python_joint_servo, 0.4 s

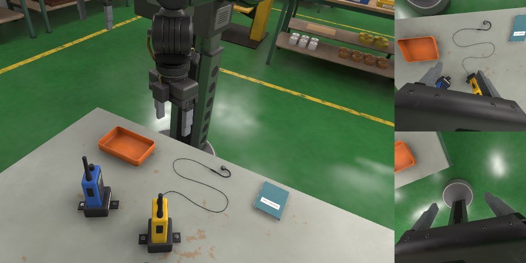R joints 120 20 -94 135 -74 24 -154, 365 -126 282, 0 0 -100, 0 -100 0, 110. L joints 117 34 -127 95 -70 19 136, 552 330 205, -1 5 -100, 20 98 5, 80. Torso joints 742. Camera 965 610 599, -68 -35 -64, -53 84 11
right.servo_j([2.093, 0.357, -1.649, 2.350, -1.290, 0.419, -2.679])
right.gripper.move(0.110)
left.servo_j([2.040, 0.596, -2.210, 1.666, -1.229, 0.330, 2.365])
left.gripper.move(0.080)
torso.move(0.742)

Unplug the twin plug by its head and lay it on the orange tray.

right.servo_j([2.094, 0.357, -1.648, 2.350, -1.290, 0.421, -2.679])
left.servo_j([2.015, 0.435, -2.352, 1.552, -1.190, 0.281, 1.766])
left.gripper.move(0.030)
